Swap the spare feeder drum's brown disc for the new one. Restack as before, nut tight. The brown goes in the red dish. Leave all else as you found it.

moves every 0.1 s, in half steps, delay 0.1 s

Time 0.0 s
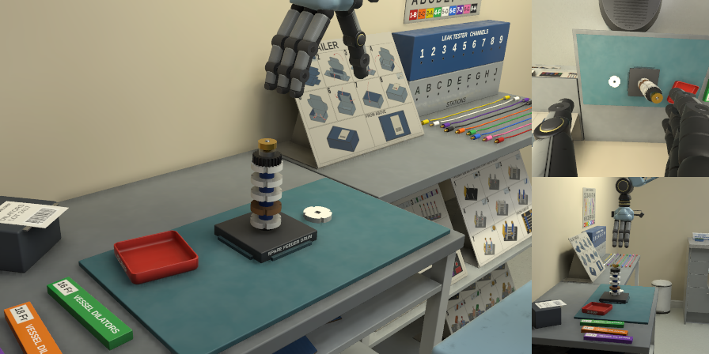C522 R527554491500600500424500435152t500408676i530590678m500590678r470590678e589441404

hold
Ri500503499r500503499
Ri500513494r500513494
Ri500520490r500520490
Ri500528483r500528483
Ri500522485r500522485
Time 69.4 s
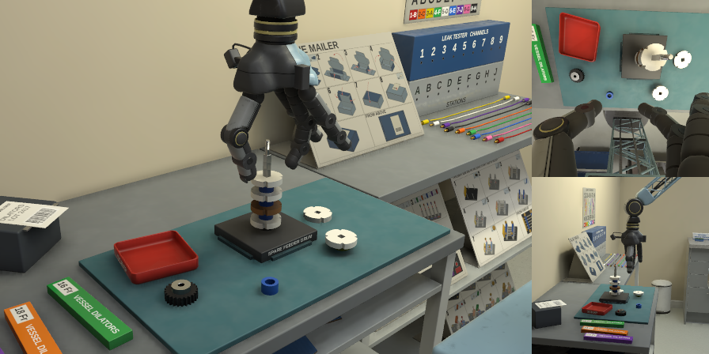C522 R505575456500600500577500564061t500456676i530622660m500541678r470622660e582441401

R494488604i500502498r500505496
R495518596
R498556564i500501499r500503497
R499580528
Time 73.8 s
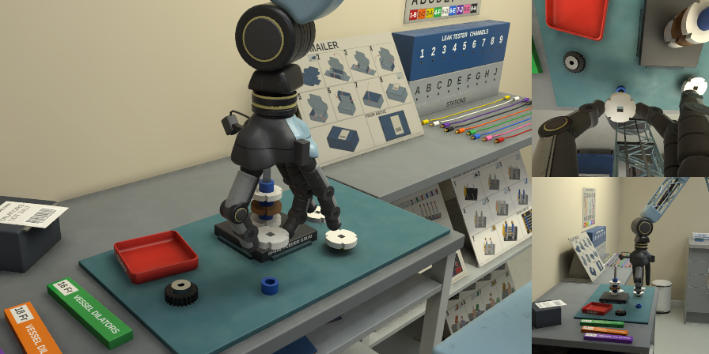C522 R505599436500600500577500564048t500463676i530607671m500534678r470599675e575443403

R500538502
R500554502
R502558502
R502554500
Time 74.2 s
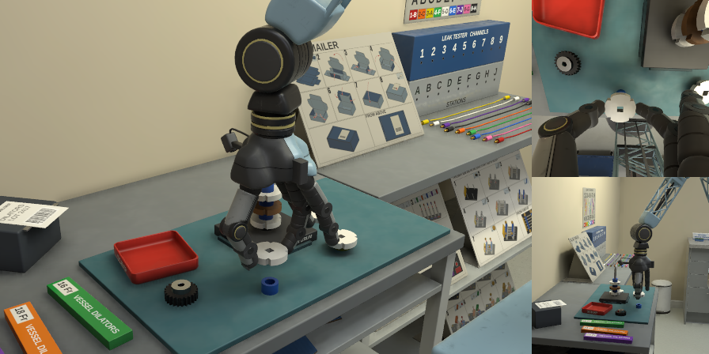C522 R506609436500600500577500564048t500463676i530607671m500534678r470599675e568447409

R500544500
R502532500
R502520500
R500510500
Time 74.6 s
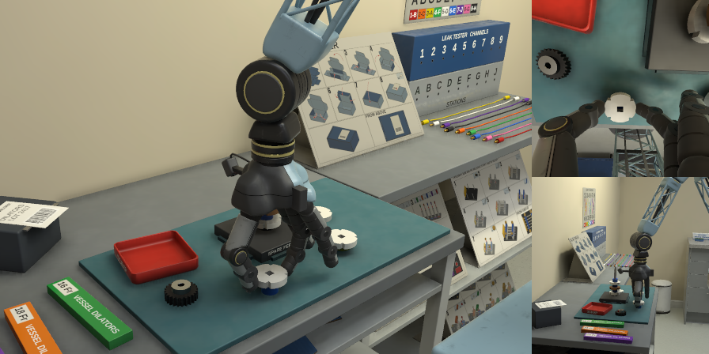C522 R506617436500600500577500564048t500463676i530607671m500534678r470599675e563450413

hold
hold
R500500500t500508498i500501500m500487497
Rt500501500m500499500
R500498500t500499500m500501500
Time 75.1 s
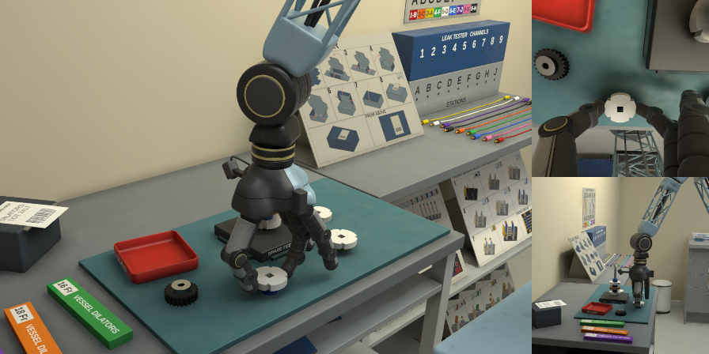C522 R506617436500600500577500564049t500463675i530606671m500535678r470599675e563450413

Ri500500501
R500498500t500499500i500500501m500500499
R500494500t500499500i500499501m500501500
R502478500t500496500m500503500
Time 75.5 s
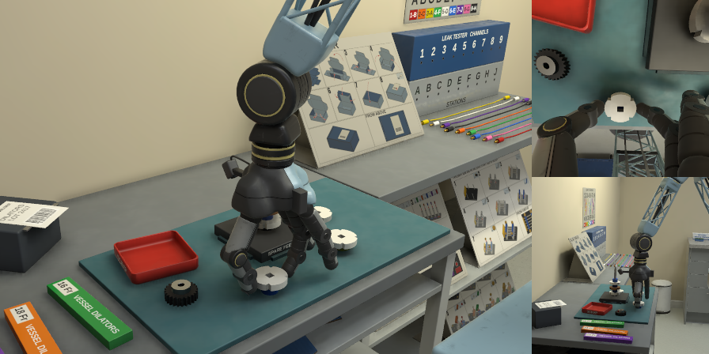C522 R506617436500600500577500564052t500461676i530606672m500537678r470599675e563450412

R502462504t500495500m500504500
R500448526t500497500i500504498m500503500r500505497
R497442554i500510493r500514491
R497444578i500508494r500519487
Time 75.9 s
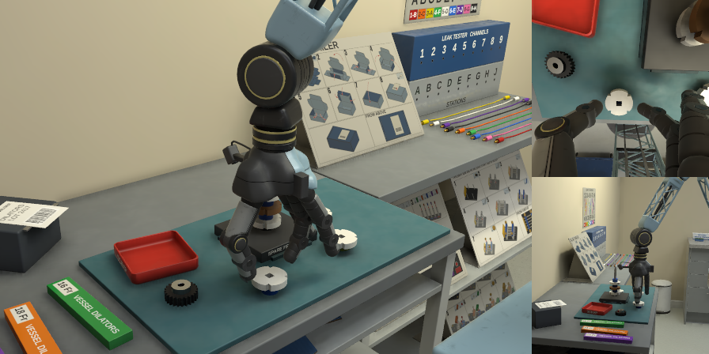C522 R505608440500600500577500564059t500458676i530608670m500540678r470601674e570446409

R498448590i500512490r500516489e524500520
R495454594i500510491r500513491e520504528
R495458594i500509493r500508494
R496464588i500505496r500504496
